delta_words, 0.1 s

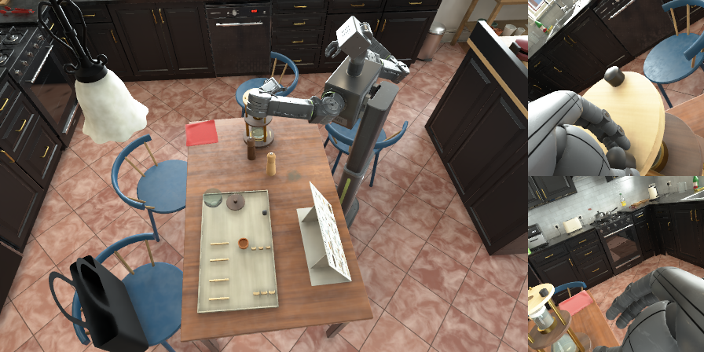R 378 1068 1620, -53 50 -68, -79 0 62, 27, tips 13 20 105, 18 59 106, 3 59 106, -11 60 102, -23 61 92. L 5 1169 1336, 0 100 0, 43 0 -90, 21, tips 13 -20 105, 19 -50 105, 6 -57 105, -9 -36 47, -18 -35 43. Base. Camera 1516, 0 81 58, 100 0 0

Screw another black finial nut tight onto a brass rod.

R right 0t500500500r500499500l500500500 L left 1 open 11t498504499i500489500m500496500r500501505l500502503 B500500500
